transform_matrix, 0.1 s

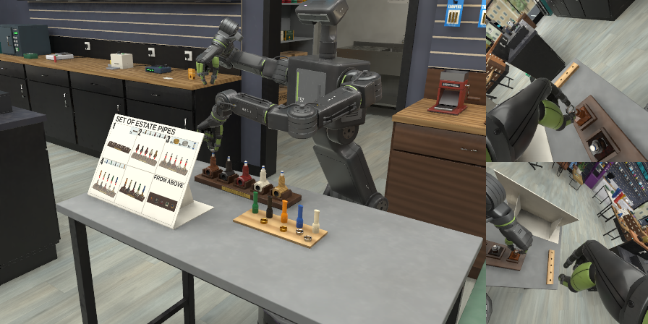R 382 -278 352, 0 0 -100, 100 0 0, 6, tips 15 32 124, 15 62 125, 7 44 74, -10 40 66, -21 39 59. L 449 -137 132, -1 1 -100, -16 99 1, 7, tips 15 -31 124, 15 -62 126, 7 -44 65, -10 -42 58, -21 -41 52. Base. Camera 1250 1250 642, -53 -78 -34, -83 56 1
right matrix: 0.001 1.000 -0.004 0.382 1.000 -0.001 -0.001 -0.278 -0.001 -0.004 -1.000 0.352; gripper: 0.006; thumb: 0.015 0.032 0.124; index: 0.015 0.062 0.125; middle: 0.007 0.044 0.074; ring: -0.010 0.040 0.066; little: -0.021 0.039 0.059
left matrix: -0.987 -0.158 -0.010 0.449 -0.158 0.987 0.008 -0.137 0.008 0.009 -1.000 0.132; gripper: 0.007; thumb: 0.015 -0.031 0.124; index: 0.015 -0.062 0.126; middle: 0.007 -0.044 0.065; ring: -0.010 -0.042 0.058; little: -0.021 -0.041 0.052
base: 0.000 0.000 0.000

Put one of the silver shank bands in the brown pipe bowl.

right matrix: 0.001 1.000 -0.003 0.382 1.000 -0.001 -0.001 -0.278 -0.001 -0.003 -1.000 0.352; thumb: 0.015 0.031 0.124; index: 0.015 0.062 0.126; little: -0.021 0.040 0.059
left matrix: -0.987 -0.158 -0.008 0.449 -0.158 0.987 -0.003 -0.135 0.009 -0.002 -1.000 0.131; gripper: 0.000; thumb: 0.016 -0.039 0.122; index: 0.016 -0.055 0.123; ring: -0.010 -0.041 0.058
